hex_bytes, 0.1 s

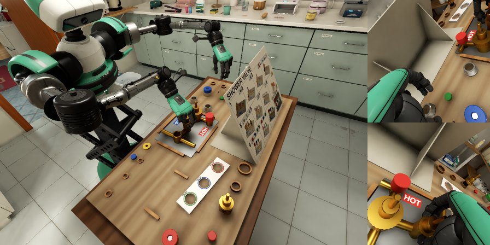R -31 532 560, 1 100 0, 70 0 -72, 30, tips 14 22 124, 24 67 126, 6 68 126, -10 42 57, -22 41 51. L 144 459 817, 0 100 0, -42 0 91, 47, tips 15 -15 124, 23 -77 125, 6 -78 125, -10 -40 66, -21 -39 59. Base. Camera 604, -6 69 72, 100 8 0

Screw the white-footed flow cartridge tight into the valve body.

7FC8058067FE803A78D75800800800800800800800800800800800800800800800800800800800800800821800800800800800800800800800800800800800800800800800800
